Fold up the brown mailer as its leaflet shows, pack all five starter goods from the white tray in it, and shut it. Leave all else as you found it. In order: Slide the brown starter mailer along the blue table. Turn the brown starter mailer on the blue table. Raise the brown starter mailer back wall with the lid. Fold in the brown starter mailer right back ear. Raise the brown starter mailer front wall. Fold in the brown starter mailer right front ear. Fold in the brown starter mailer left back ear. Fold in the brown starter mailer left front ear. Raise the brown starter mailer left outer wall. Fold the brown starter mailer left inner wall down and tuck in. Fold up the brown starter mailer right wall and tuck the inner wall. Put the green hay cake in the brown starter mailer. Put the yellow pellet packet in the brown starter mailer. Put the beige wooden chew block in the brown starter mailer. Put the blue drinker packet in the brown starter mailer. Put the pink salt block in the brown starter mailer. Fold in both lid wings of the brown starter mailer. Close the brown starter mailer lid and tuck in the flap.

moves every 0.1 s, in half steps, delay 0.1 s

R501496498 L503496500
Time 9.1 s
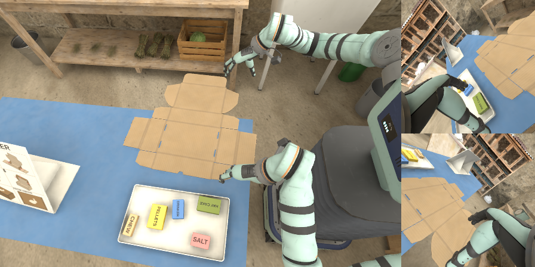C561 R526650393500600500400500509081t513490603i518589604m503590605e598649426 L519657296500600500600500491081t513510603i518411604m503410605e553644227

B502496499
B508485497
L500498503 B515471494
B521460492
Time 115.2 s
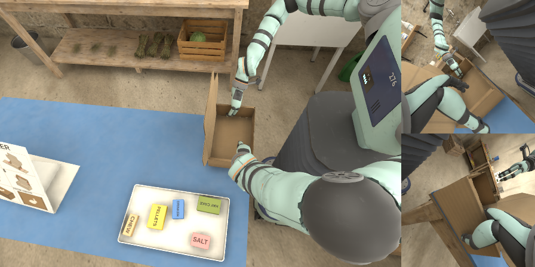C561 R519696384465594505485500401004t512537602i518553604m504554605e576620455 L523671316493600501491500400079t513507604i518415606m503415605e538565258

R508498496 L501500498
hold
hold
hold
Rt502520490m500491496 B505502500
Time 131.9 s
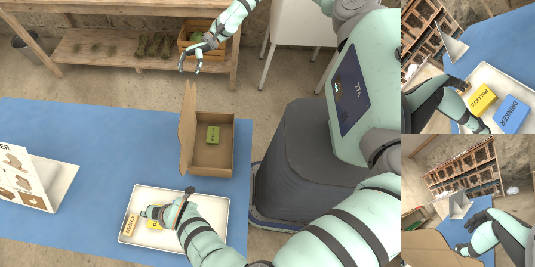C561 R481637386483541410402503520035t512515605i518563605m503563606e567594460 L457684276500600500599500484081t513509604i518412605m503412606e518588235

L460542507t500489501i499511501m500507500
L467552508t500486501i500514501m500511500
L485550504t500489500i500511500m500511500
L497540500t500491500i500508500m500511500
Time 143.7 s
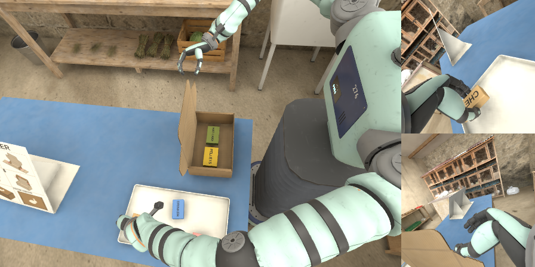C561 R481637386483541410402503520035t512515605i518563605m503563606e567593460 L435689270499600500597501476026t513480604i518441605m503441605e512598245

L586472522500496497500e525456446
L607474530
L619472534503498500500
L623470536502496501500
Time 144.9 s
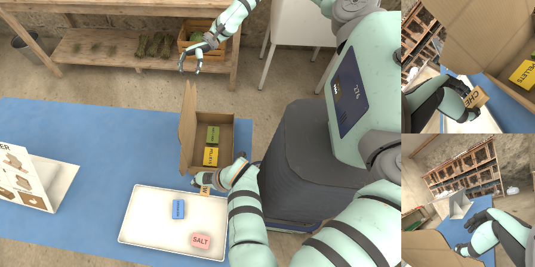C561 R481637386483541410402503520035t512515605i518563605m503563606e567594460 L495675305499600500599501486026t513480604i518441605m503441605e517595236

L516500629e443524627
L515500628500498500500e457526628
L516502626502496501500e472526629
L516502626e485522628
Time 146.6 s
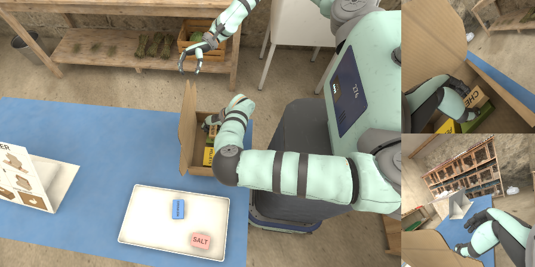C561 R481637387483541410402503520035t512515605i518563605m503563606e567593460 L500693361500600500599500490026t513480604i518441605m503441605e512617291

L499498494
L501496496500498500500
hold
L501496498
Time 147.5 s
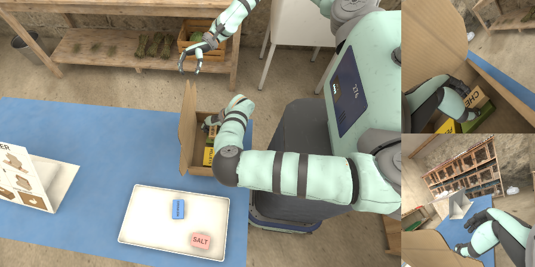C561 R481637386483541410402503520035t512515605i518563605m503563606e567593460 L500694360500600500600500491028t513481605i518441605m503440605e512617291

L502494497t500502500i500498500m500497500
L502490497t500504500i500496500m500496500
L501466496t500510500i500490500m500490500
L499434492t500515500i500485500m500486500e486452489
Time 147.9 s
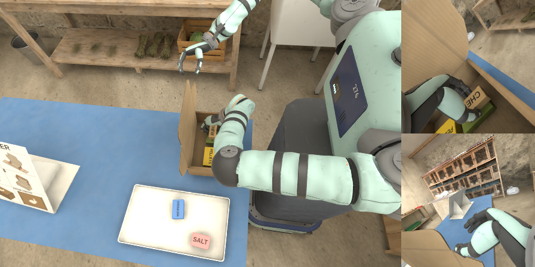C561 R481637386483541410402503520035t512515605i518563605m503563606e567593460 L500692360500600500600500491034t513484604i518437605m503437605e511615290

L499428464t500517500i500484500m500484500
L496444428
L494468398500498500500
L492484380
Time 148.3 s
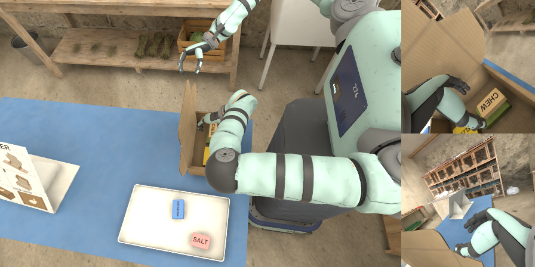C561 R481637387483541410402503520035t512515605i518563605m503563606e567593460 L499679350500600501600501491068t513501605i518421605m503420606e507605277

L491492374498496499500e505476386
L493494372e515474386
L491494374e527476383
L490496373500496500500e538474381
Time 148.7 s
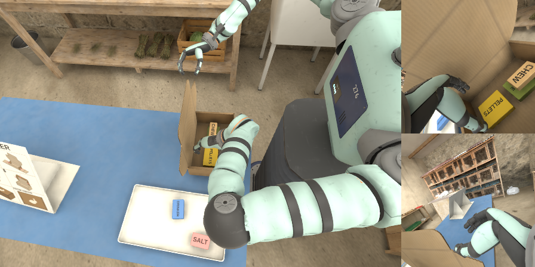C561 R481637386483541410402503520035t512515605i518563605m503563606e567594460 L497678323500600501600500492070t513502604i518420605m503419605e510600251

L489494374500494500500
L487494376498494499500
L473498388498494499500
L455508407500494500500e543478442
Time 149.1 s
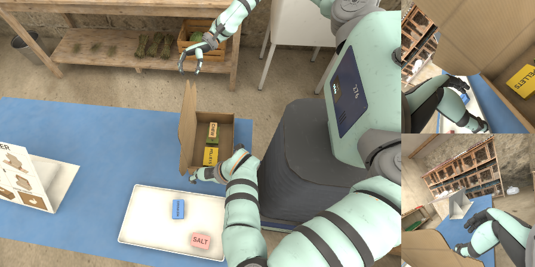C561 R481637386483541410402503520035t512515605i518563605m503563606e567594460 L493677296500600501600500496070t513502604i518420605m503419605e522594228

L427522434499492502500
L405534460497490500500
L426528482
L470510497
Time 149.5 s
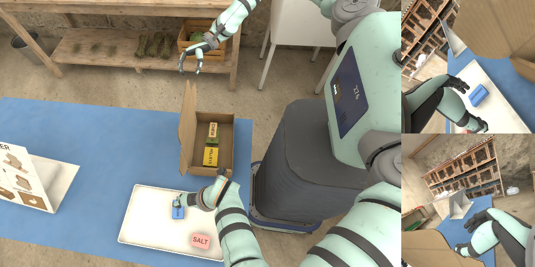C561 R481637386483541410402503520035t512515605i518563605m503563606e567593460 L477683283500600500600500502070t513502604i518420605m503419605e523595227

L497498500
hold
L503498500502498501500
hold
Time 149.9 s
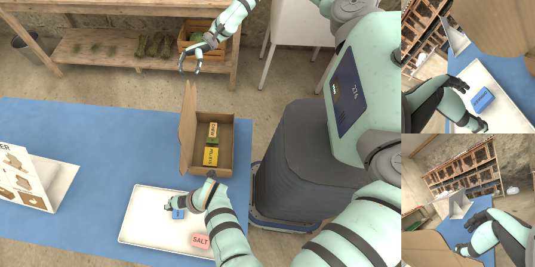C561 R481637386483541410402503520035t512515605i518563605m503563606e567593460 L475683283500600500600500502070t513502604i518420605m503419605e523596228

L494504501t500496500i499505500m500504500
L473524500t500490500i499510500m500509500
L461544499500502500500t500488500i500513500m500512500
L471550499t500488500i500512500m500512500e484532525
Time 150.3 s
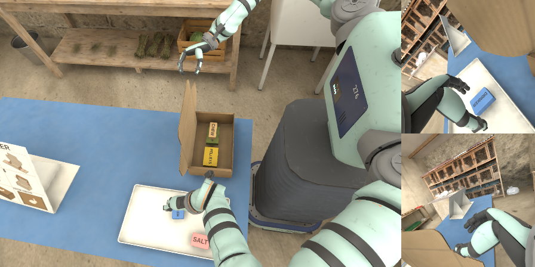C561 R481637386483541410402503520035t512515605i518563605m503563606e567593460 L471688283500600501600500503058t513496605i517427605m503425606e521600230

L488548499t500489500i500505500m500511500
L498538499t500496500i500505500m500505500
L503524500t500497500m500504500
L503510500t500500499i500501500m500501500
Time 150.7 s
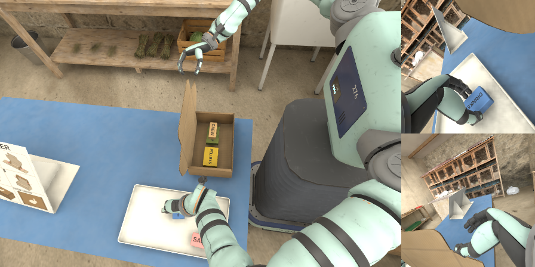C561 R481637386483541410402503520035t512515605i518563605m503563606e567593460 L468698283500600500600500502039t513487605i518435605m503436606e519605233

Lt500495499i500502499m500502499
Lt500491499i500505499m500503499
Lt501490499i500506499
Lt501489499i500507500m500505500
Lm500505499
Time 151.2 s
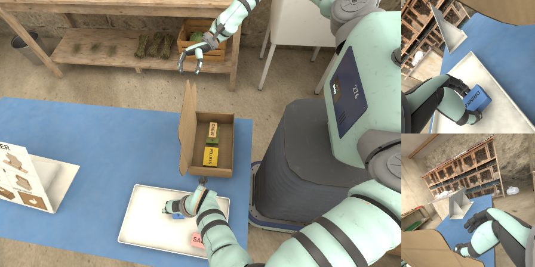C561 R481637386483541410402503520035t512515605i518563605m503563606e567593460 L468699283500600501600500502035t513485604i518437606m503437605e519606233

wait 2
L502500501
Lt501491499
Li500505499
Lt501492499
Lm500503499
L503498500t501490498
L504472501i499506499m501504499
L507436500t501489498
L535422503500502500500e512446477
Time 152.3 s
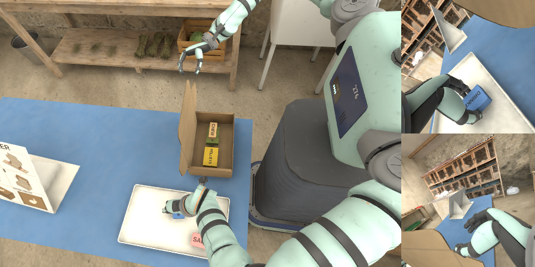C561 R481637386483541410402503520035t512515605i518563605m503563606e567593460 L468695283500600501600500502035t513485604i518437605m503437605e520602232

L572426511500504500500e520448470
L596434519500506500500e522462474
L604442525500506500500e518472479
L585458553498506499500e490492513
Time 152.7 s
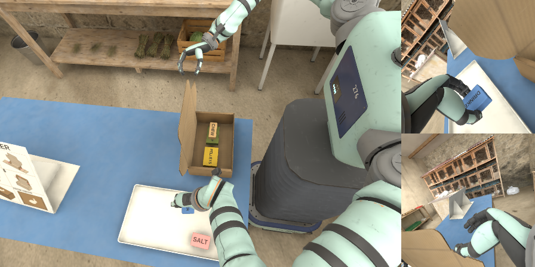C561 R481637386483541410402503520035t512515605i518563605m503563606e567593460 L484679286499600501600501499035t513485604i517437605m504437605e525592225

L554476588500506497500e458508556
L530488614501506498500e441518586
L520496627500506500500e439524606
L516502629500506500500e446526619
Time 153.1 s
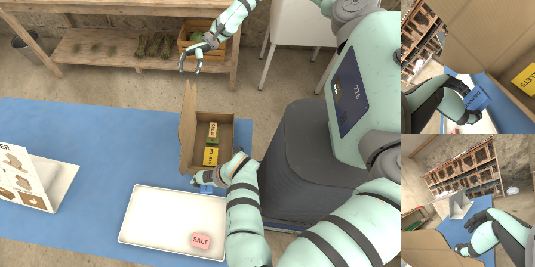C561 R481637386483541410402503520035t512515605i518563605m503563606e567594460 L494675306500600500600500494035t513485604i517437605m504437605e514596242

L517504628500506500500e458528623
L517516615e473532614
L513530600503504500500
L508548570
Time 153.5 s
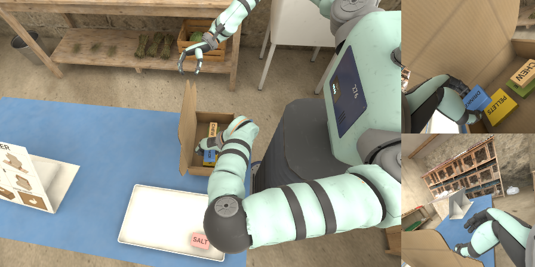C561 R481637387483541410402503520035t512515605i518563605m503563606e567593460 L497678333500600500600500491035t513485604i517437605m504437605e507603267

L506566539
L502562514
L501546498
L501526496
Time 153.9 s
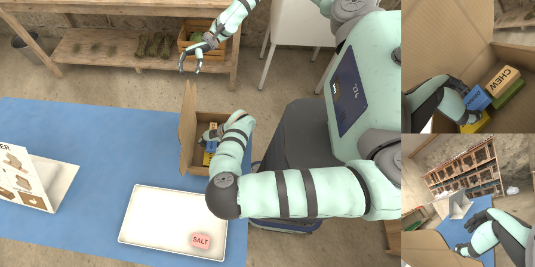C561 R481637386483541410402503520035t512515605i518563605m503563606e567593460 L498691341500600500600500490035t513485604i517437605m504437605e509614274

hold
hold
hold
hold
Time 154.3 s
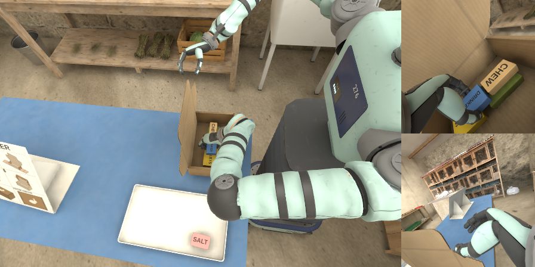C561 R481637387483541410402503520035t512515605i518563605m503563606e567593460 L498694341500600501600500490035t513485604i517437605m504437605e509615274

hold
L501496496
hold
L502498497
hold
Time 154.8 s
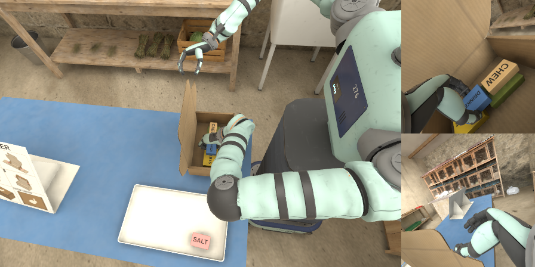C561 R481637386483541410402503520035t512515605i518563605m503563606e567593460 L498694341500600501600500490035t513485604i517437605m504437605e509615273

hold
Lt500491499i501506499m499504499
L501498498t500496500i500503500m500502500
Lt500501500i499500500m501500500
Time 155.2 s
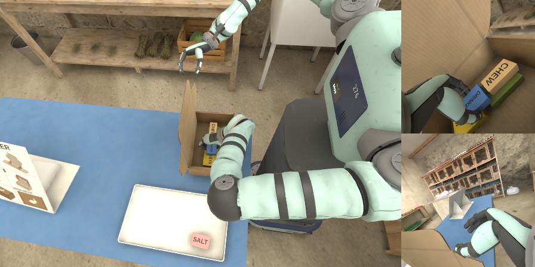C561 R481637386483541410402503520035t512515605i518563605m503563606e567593460 L498694341500600501600500490036t513486604i518437605m503437605e509615273

L502496497i499499500m501499500
L502494497t500501500i500498500m500498500
L501484498t500502500i500497500m500497500e496486505
L500454493t500504500i500496500m500496500e492462497
L502426481t500509500i500491500m500490500
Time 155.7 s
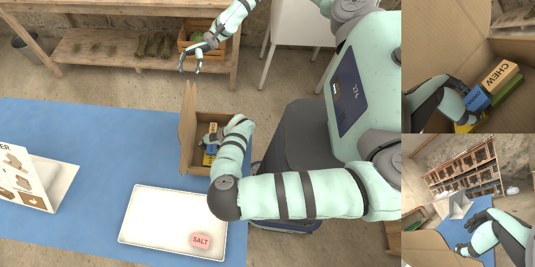C561 R481637386483541410402503520035t512515605i518563605m503563606e567593460 L498691341500600501600500490041t513488604i517435605m504435605e508611273

L498430446t500513500i500486500m500486500
L494452408498502499500t500517500i501483500m500483500
L491472381497504500500t500516499i500487500m499484500
L492486370500504500500i500490498e535466376
